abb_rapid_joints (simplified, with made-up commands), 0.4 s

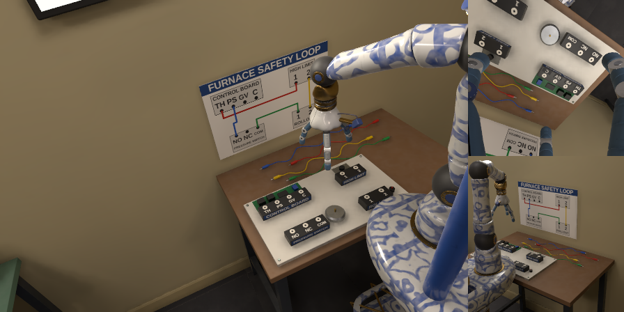R joints -27 -1 3 114 0 67 -60, 356 173 305, 0 -1 -100, 0 100 -1, 142, tips 0 -80 147, 69 40 147, -69 40 147. Torso joints 530. Base. Camera -289 593 947, 76 -16 -63, -35 -92 -19
MoveAbsJ [-26.9,-1.0,3.5,113.7,-0.2,67.4,-59.5], v10, fine, tool0;
g_MoveTo 142.1;
Set_thumb [0.0,-80.4,146.8];
Set_index [69.4,40.0,146.9];
Set_middle [-69.3,40.0,146.9];
Set_torso [530.2];
Set_base [0.0,0.0,0.0];

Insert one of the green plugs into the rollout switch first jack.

MoveAbsJ [-22.9,1.1,-0.2,116.4,-3.5,63.8,-65.7], v200, fine, tool0;
g_MoveTo 111.0;
Set_thumb [0.0,-64.8,146.9];
Set_index [53.0,30.7,147.1];
Set_middle [-53.0,30.7,147.1];
